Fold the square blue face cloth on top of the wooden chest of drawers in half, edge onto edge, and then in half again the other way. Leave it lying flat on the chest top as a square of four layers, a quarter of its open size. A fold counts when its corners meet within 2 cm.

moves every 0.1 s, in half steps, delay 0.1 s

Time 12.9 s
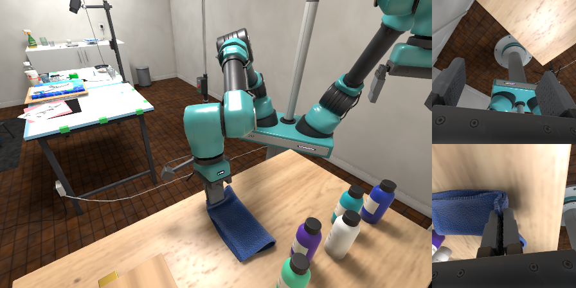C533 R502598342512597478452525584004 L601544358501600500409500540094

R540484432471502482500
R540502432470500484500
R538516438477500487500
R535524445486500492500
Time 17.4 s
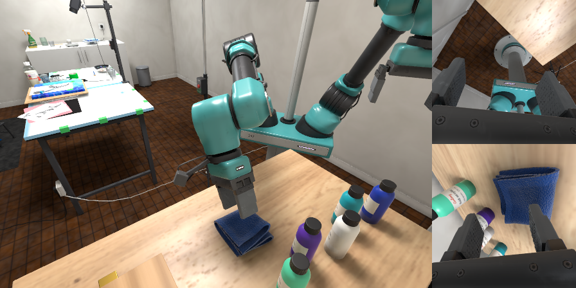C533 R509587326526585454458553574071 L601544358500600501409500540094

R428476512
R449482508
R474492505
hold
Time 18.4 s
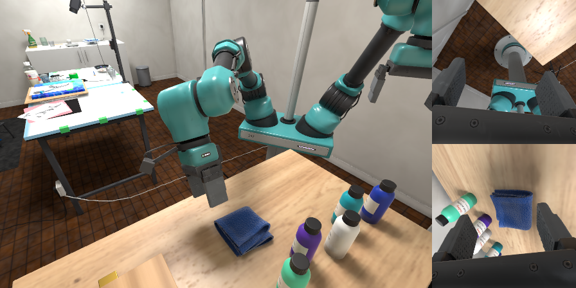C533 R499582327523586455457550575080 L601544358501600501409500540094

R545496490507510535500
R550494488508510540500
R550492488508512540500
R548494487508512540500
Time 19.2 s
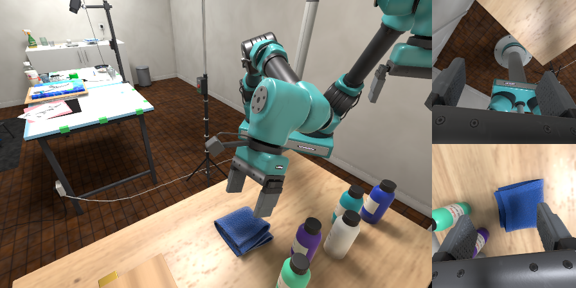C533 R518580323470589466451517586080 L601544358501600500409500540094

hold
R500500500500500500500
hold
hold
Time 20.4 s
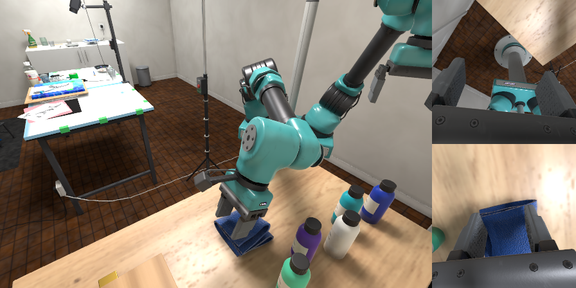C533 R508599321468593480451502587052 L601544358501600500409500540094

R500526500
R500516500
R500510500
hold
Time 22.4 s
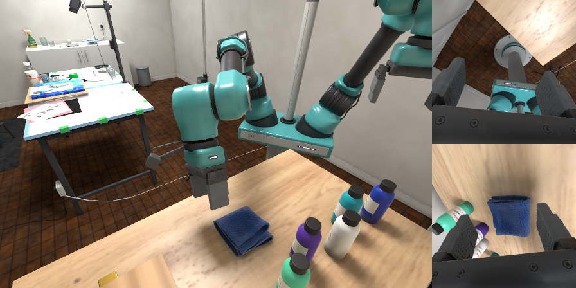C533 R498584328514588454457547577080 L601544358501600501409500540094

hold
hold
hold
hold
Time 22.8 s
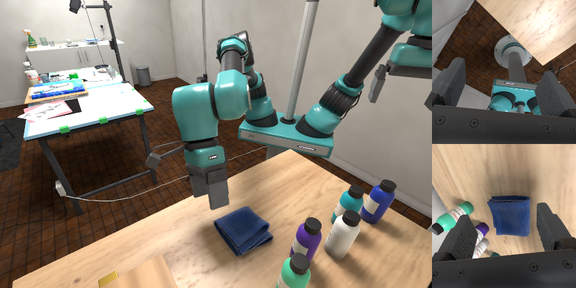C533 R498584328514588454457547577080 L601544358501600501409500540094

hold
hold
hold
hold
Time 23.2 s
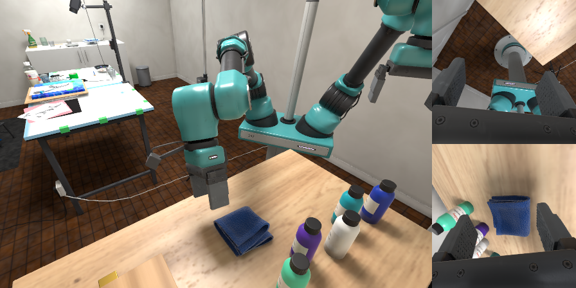C533 R498584328514588454457547577080 L601544358501600501409500540094

done
